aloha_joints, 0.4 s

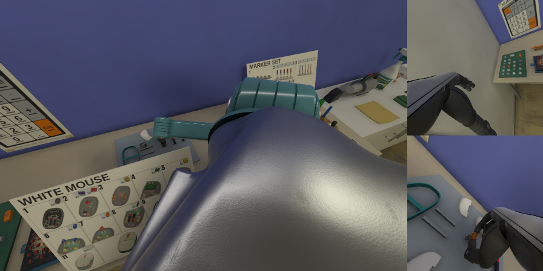R joints -1 37 -9 103 3 -73 65, 412 -426 846, 0 0 -100, 71 -70 0, 8, tips 18 30 107, 18 62 108, 7 44 66. L joints 21 78 19 113 79 -93 19, 400 459 1240, 0 0 -100, -100 0 0, 96, tips 15 12 123, 21 -106 124, 4 -106 125. Torso joints 404. Base. Head -69 51. Camera 66 -71 1455, 23 -59 -78, -93 -36 0
[0.373, 1.364, 0.323, 1.973, 1.384, -1.631, 0.331, 1.00, 0.015, 0.012, 0.123, 0.021, -0.106, 0.124, 0.004, -0.106, 0.125, -0.011, 0.653, -0.163, 1.797, 0.050, -1.272, 1.130, 0.08, 0.018, 0.030, 0.107, 0.018, 0.062, 0.108, 0.007, 0.044, 0.066, 0.404, 0.000, 0.000, 0.000, -1.203, 0.892]

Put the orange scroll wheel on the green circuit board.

[0.370, 1.360, 0.328, 1.975, 1.382, -1.635, 0.330, 1.00, 0.015, 0.012, 0.123, 0.021, -0.106, 0.124, 0.004, -0.106, 0.125, -0.202, 0.713, -0.040, 2.002, 0.104, -1.303, 1.178, 0.00, 0.017, 0.034, 0.104, 0.019, 0.056, 0.105, 0.007, 0.044, 0.063, 0.404, 0.000, 0.000, 0.000, -1.202, 0.891]
